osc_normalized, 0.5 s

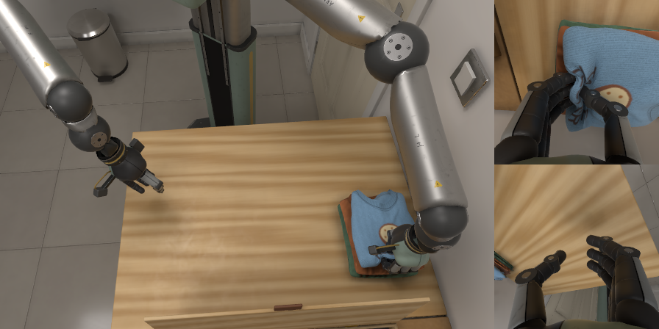R 466 209 134, -11 26 -96, 6 -96 -27, 32, tips 0 -26 145, 23 24 146, 0 24 147, -23 24 146. L 263 798 67, -1 -1 -100, -78 -63 1, 3, tips 0 11 143, 23 -7 146, 0 -10 147, -23 -8 145. Base. Camera 616 627 925, -37 -28 -88, -57 82 -2

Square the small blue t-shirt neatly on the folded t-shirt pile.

[0.000, 0.000, 0.000, 0.000, 0.000, 0.000, 0.49, 0.000, 0.000, 0.000, 0.000, 0.000, 0.000, 0.000, 0.000, 0.000, 0.000, 0.000, 0.000, -0.001, -0.003, 0.001, 0.000, 0.000, 0.000, 1.00, 0.000, 0.000, 0.000, 0.000, 0.000, 0.000, 0.000, 0.000, 0.000, 0.000, 0.000, 0.000, 0.000, 0.000, 0.000]
